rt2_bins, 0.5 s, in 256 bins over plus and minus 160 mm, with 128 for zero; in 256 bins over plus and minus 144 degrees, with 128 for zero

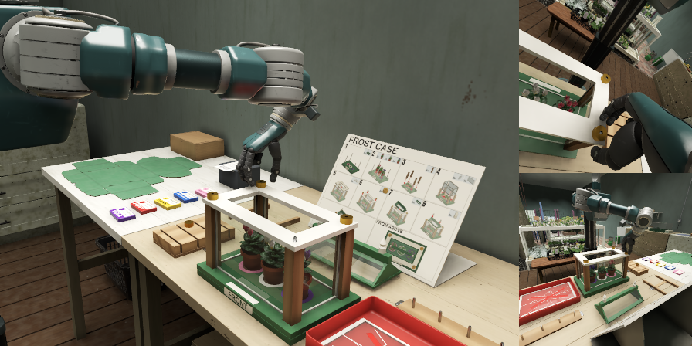R 536 -44 215, 0 0 -100, -96 28 0, 43, tips 15 16 124, 23 74 126, 6 74 125, -10 40 66, -22 40 57. Base. Camera -139 -849 565, 61 73 -30, 77 -64 1

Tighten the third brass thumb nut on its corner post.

0 127 128 146 128 128 132 177 128 132 128 128 125 127 128 126 128 128 128 128 128 127 129 128 128 128
